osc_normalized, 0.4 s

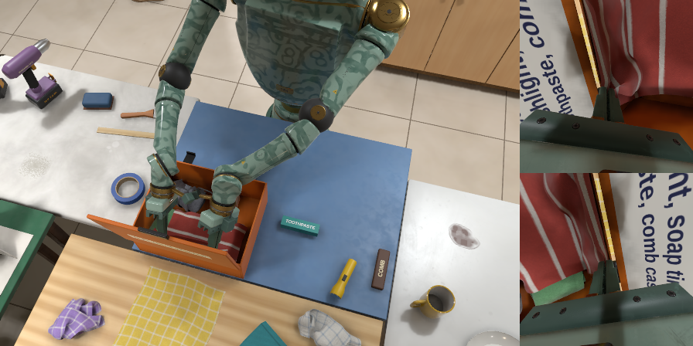R 708 -154 150, 63 15 -77, 76 9 64, 2. L 692 -3 149, 64 0 -77, -72 34 -60, 2. Base. Camera 1025 304 1368, -43 -20 -88, -38 92 -2

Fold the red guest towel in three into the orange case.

[-0.077, -0.011, -0.070, -0.022, 0.091, 0.000, 0.96, -0.075, -0.010, -0.069, -0.104, 0.092, 0.118, 0.97, 0.000, 0.000, 0.000]
